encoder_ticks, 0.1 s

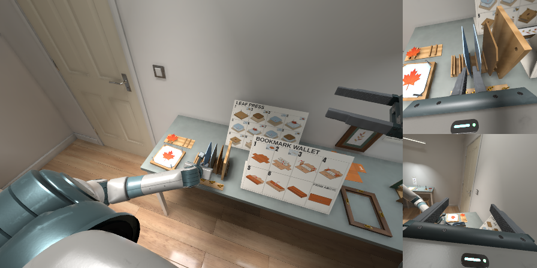R joints 47 16 -7 97 -83 83 -38, 658 -60 574, 11 99 -10, 99 -11 0, 128. L joints 8 40 -41 113 -7 -69 -113, 578 314 82, 71 17 -69, 23 -97 0, 18. Torso joints 903. Base. Camera 125 45 832, 60 39 -70, 54 -84 0
2582,2233,1972,3147,1106,2987,1620,128,2143,2503,1580,3337,1967,1265,762,18,903,0,0,2048

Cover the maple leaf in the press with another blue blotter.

2582,2233,1972,3147,1106,2987,1620,128,2142,2504,1580,3336,1968,1265,763,0,903,0,0,2048
